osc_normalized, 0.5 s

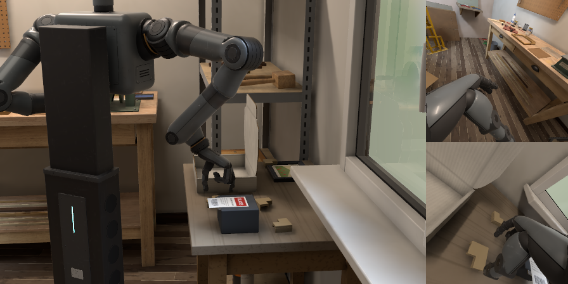R 92 -378 66, -13 -3 -99, 32 -95 -2, 42, tips 17 6 124, 27 86 126, 6 43 75, -13 40 67. L 297 297 189, 74 -1 -68, 26 -92 30, 96, tips 17 13 122, 29 -106 123, 6 -107 125, -18 -107 121. Base. Camera -1458 -1080 699, 87 41 -27, 42 -91 0

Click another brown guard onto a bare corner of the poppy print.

[-0.003, 0.051, 0.023, -0.002, -0.072, -0.035, 0.13, 0.000, 0.000, 0.000, 0.000, 0.000, 0.000, 0.000, 0.000, 0.000, 0.000, 0.000, 0.000, 0.000, 0.000, 0.000, 0.000, 0.000, 0.000, -1.00, 0.000, 0.000, 0.000, 0.000, 0.000, 0.000, 0.000, 0.000, 0.000, 0.000, 0.000, 0.000, 0.000, 0.000, 0.000]
